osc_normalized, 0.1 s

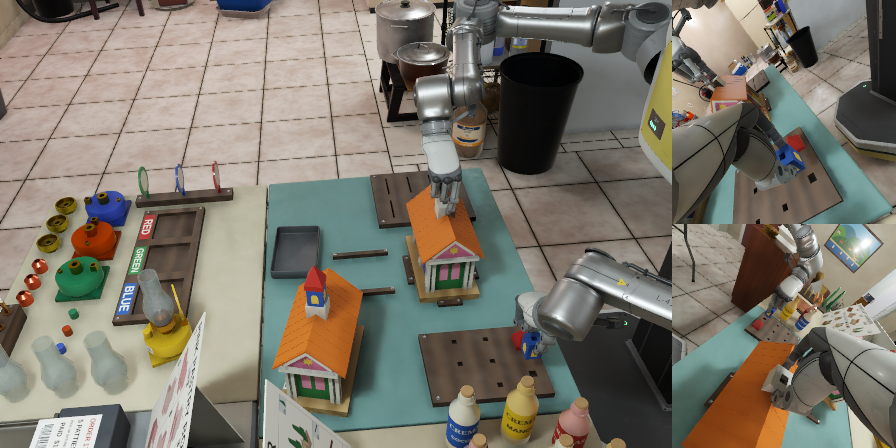R 578 -8 199, 0 0 -100, -2 100 0, 20, tips 15 28 134, 16 79 135, 7 48 68, -11 46 60. L 466 307 96, 0 0 -100, 0 100 0, 13, tips 15 -31 134, 16 -71 135, 7 -48 68, -11 -46 60. Base. Camera 843 1015 1008, -2 -77 -64, -100 6 -5

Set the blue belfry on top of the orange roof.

[0.002, 0.004, 0.000, 0.000, 0.000, 0.000, 0.54, -0.006, -0.025, 0.006, 0.001, 0.021, 0.000, 0.000, 0.000, 0.000, 0.000, 0.000, 0.000, 0.038, -0.109, 0.090, 0.000, 0.000, 0.000, 1.00, 0.000, 0.000, 0.000, 0.000, 0.000, 0.000, 0.000, 0.000, 0.000, 0.000, 0.000, 0.000, 0.000, 0.000, 0.000]
